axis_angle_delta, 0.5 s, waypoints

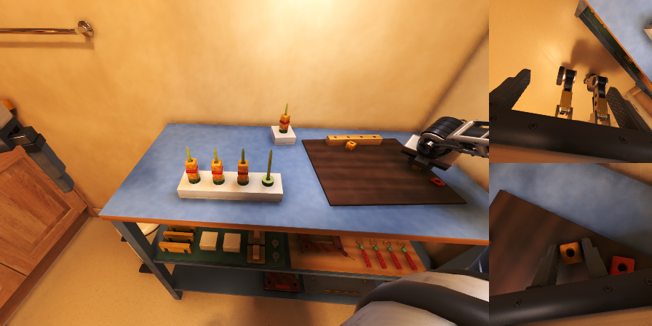R 282 -753 848, 14 -60 -79, -97 -23 0, 34. L 397 169 1054, 0 0 -100, 0 -100 0, 110. Camera 116 -38 1251, 68 -34 -65, -44 -90 0

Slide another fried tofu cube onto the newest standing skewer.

right position: 0.0 0.0 0.0; gripper: 2.8
left position: 0.0 0.0 0.0
